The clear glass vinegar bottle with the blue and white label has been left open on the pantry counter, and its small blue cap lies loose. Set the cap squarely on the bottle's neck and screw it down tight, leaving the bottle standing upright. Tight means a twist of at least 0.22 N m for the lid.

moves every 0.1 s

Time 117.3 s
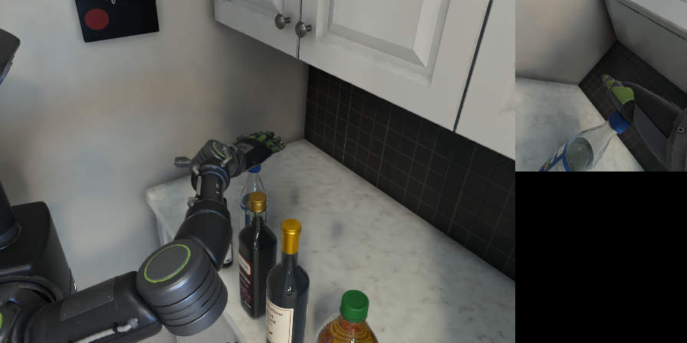C533 R500634463519589542545454577025t554594569i528630589m505640591r482631590l458613577e480602345

R498515501501499499500i500502497
R499512501
R500512501500500501500
R501514501
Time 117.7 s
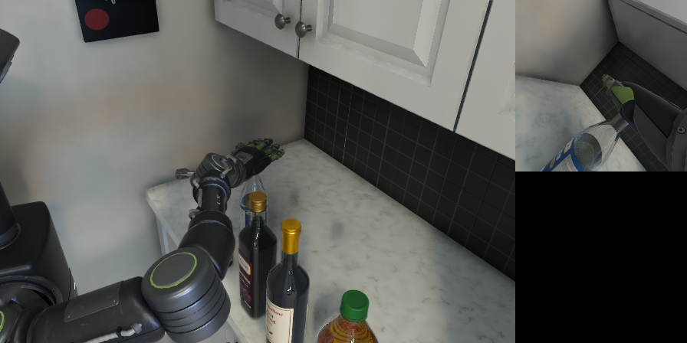C533 R499638463519588543544453577025t554594569i528630589m505640591r482631590l458613577e481605345

R502518501500502502500
R504522502500505502500
R505524503500509503500
R506525503500514503500
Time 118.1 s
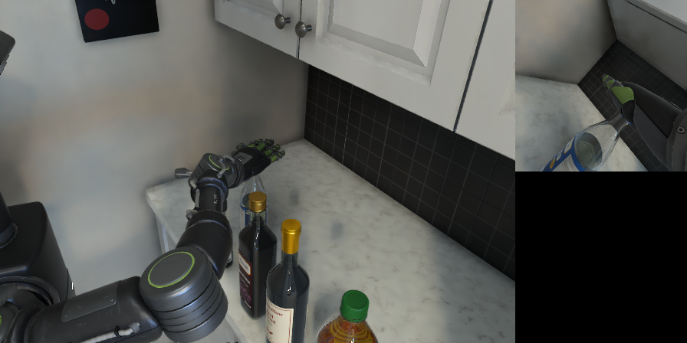C533 R500639463522588542547453574025t554594569i528630589m505640591r482631590l458613577e481605347

R507526503500517503500
R507525504501519502500
R507525503502519502500
R507524503502519502500
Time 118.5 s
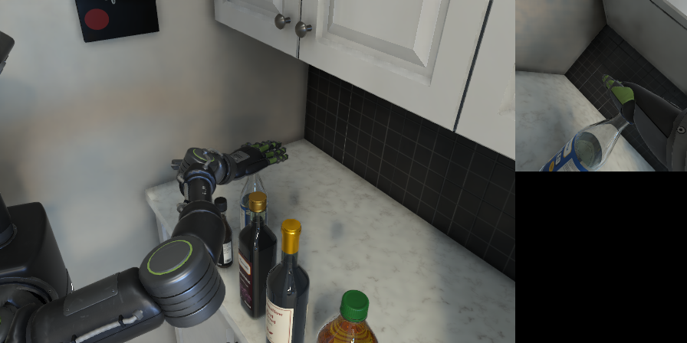C533 R501639463531588536563453562025t554594569i528630589m505640591r482631590l458613577e480605353

R507524503502519502500
R507524503502520502500
R507523503502520501500e495512523
R507523502502519501500
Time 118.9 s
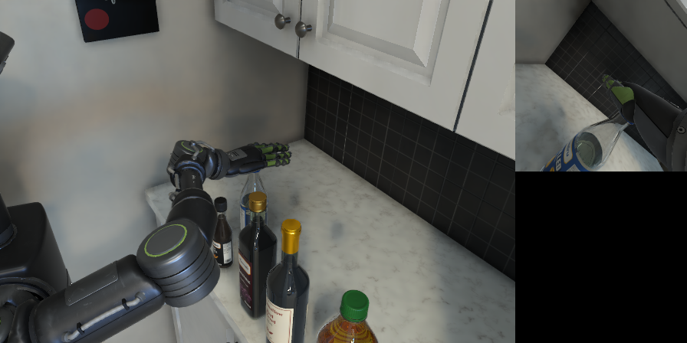C533 R503639463538588527576453545025t554594569i528630589m505640591r482631590l458613577e477605361

R506523502502515501500
R505523503501509501500
hold
R503523503
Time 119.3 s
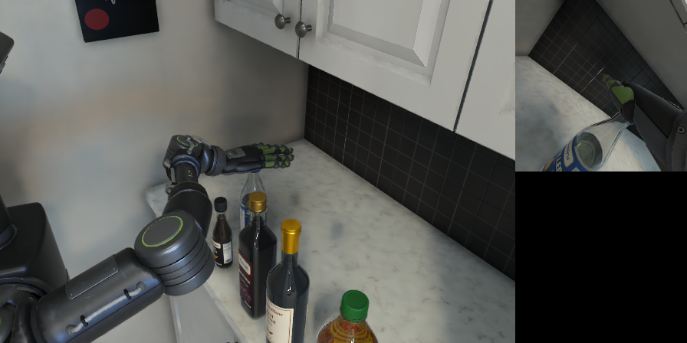C533 R504639463541588522581453535025t554594569i528630589m505640591r482631590l458613577e475606365

hold
hold
R503525503502502501500
R504527503502503501500
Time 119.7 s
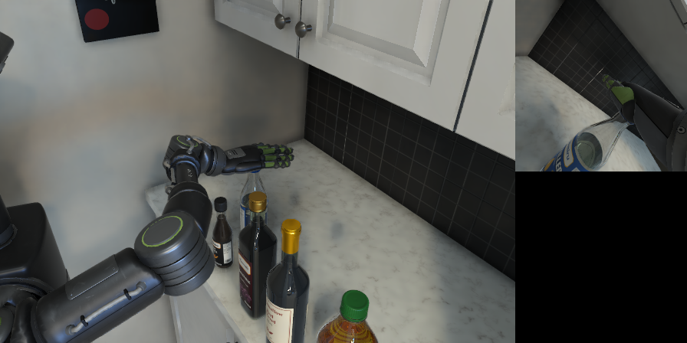C533 R504639463542588522581453534025t554594569i528630589m505640591r482631590l458613577e475606365

R505527503502506501500
R505528503501508501500
R505528503501507501500
hold
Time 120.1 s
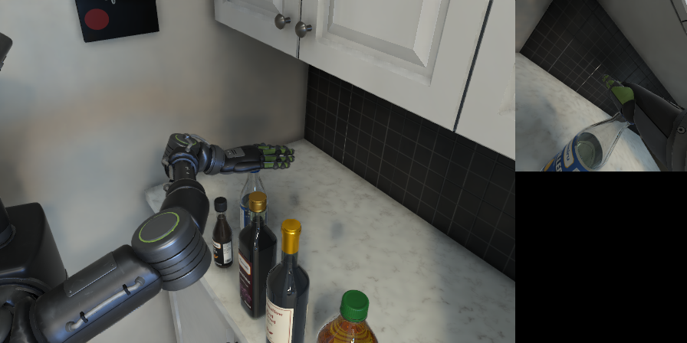C533 R505639462543588519583453529025t554594569i528630589m505640591r482631590l458613577e474606368

hold
R504528504502502501500
hold
hold
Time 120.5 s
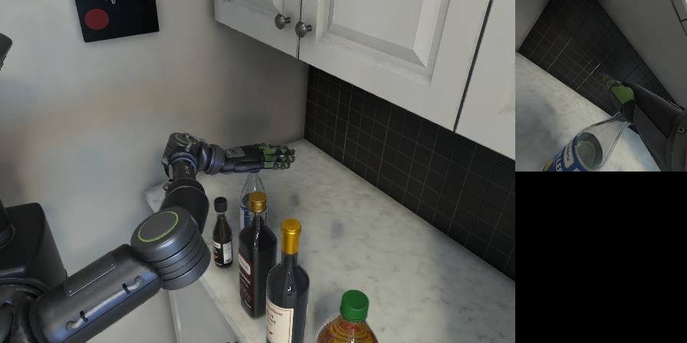C533 R505639462543588519584453528025t554594569i528630589m505640591r482631590l458613577e474606368

R503523503
R502517502
R501509501
R499500500
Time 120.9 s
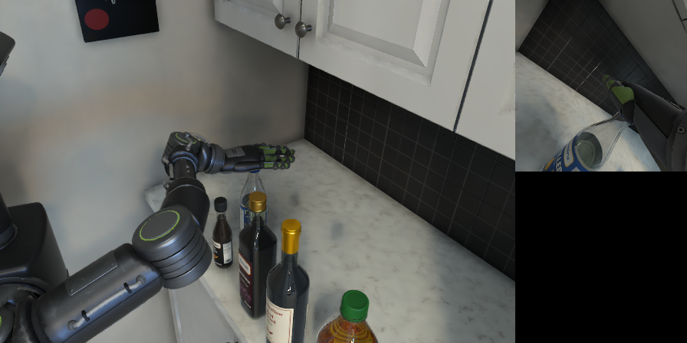C533 R505639462542589519584454528025t554594569i528630589m505640591r482631590l458613577e474605368

R498489500e500496497
R497477499e499493498
R494466498e497489497
R490464496e496486498
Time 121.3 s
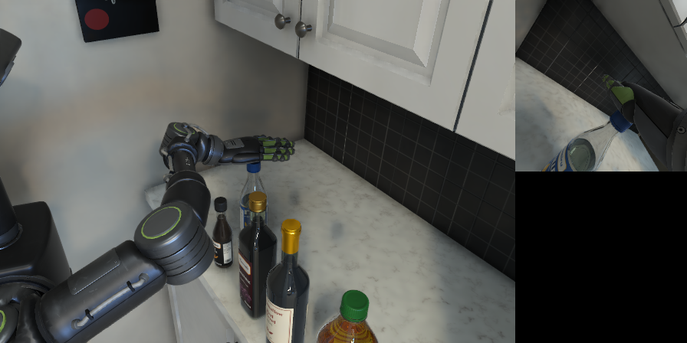C533 R504631462542588520584454527025t554594569i528630589m505640591r482631590l458613577e473603367

R488468496
R489475497
R493486498
R496495499
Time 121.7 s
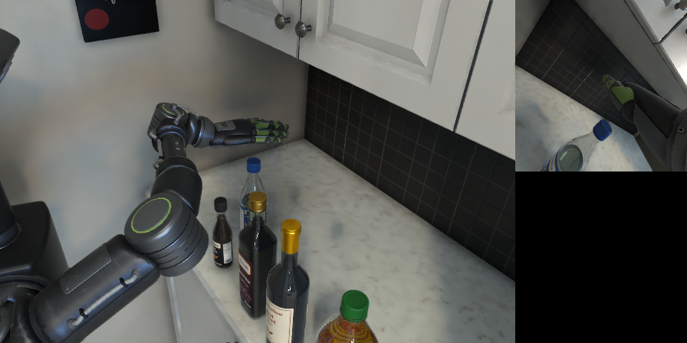C533 R500621461543588520584453526025t554594569i528630589m505640591r482631590l458613577e472598366

hold
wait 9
R500500500
hold
hold
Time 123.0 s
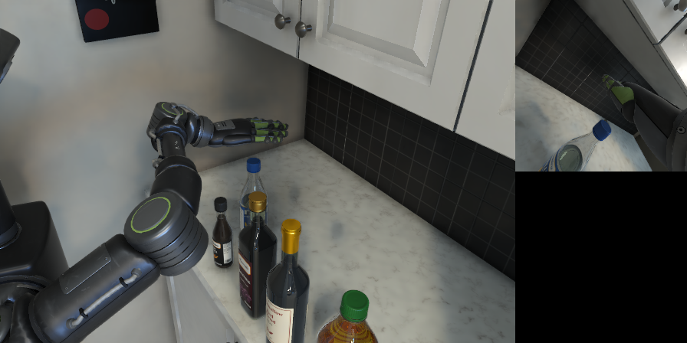C533 R500621461543588520584453526025t554594569i528630589m505640591r482631590l458613577e472598366

hold
hold
hold
hold
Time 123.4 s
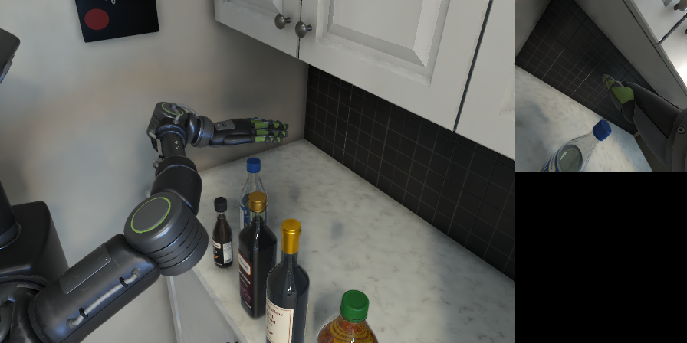C533 R500621461543588520584453526025t554594569i528630589m505640591r482631590l458613577e472598366

hold
hold
hold
hold
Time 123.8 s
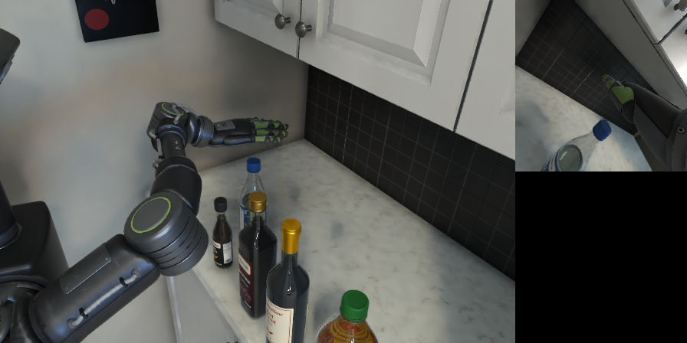C533 R500621461543588520584453526025t554594569i528630589m505640591r482631590l458613577e472598366

done
